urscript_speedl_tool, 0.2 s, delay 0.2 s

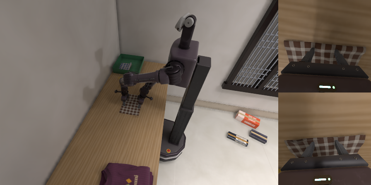R 29 1126 959, -20 98 4, -21 0 -98, 69. L -119 1128 989, 0 100 0, 21 0 98, 69. Base. Camera 1145, 2 70 71, 100 -2 0

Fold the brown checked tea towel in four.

speedl(in_tool([0.000, -0.001, 0.015, 0.00, 0.00, 0.00]), a=5) # right
rq_move(113) # right
speedl(in_tool([-0.002, 0.003, 0.002, 0.04, 0.01, 0.00]), a=5) # left
rq_move(112) # left
set_base([0.000, 0.000, 0.00])
